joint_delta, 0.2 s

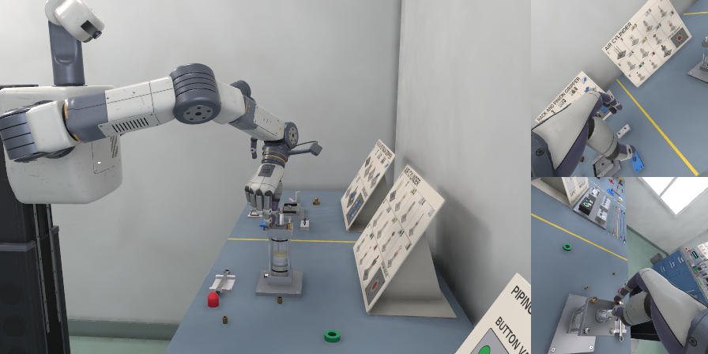R joints 105 -6 -122 66 114 -104 172, 536 -25 175, 0 0 -100, -34 -94 0, 0, tips 16 35 124, 16 55 126, 7 45 63, -10 43 56, -22 42 51. L joints 121 84 -112 117 81 -62 26, 499 370 273, 0 0 -100, -98 17 0, 72, tips 15 -4 124, 23 -90 126, 6 -90 125, -10 -40 66, -21 -39 59. Torso joints 710. Base. Camera 629 -1146 517, -9 98 -20, 100 9 -1

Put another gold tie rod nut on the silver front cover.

R497498507497484496484500t501504499i501495498m500499500r500500500l500500500 L499500499499500501499499t500500500i500500500m500499500r500500500l500500499
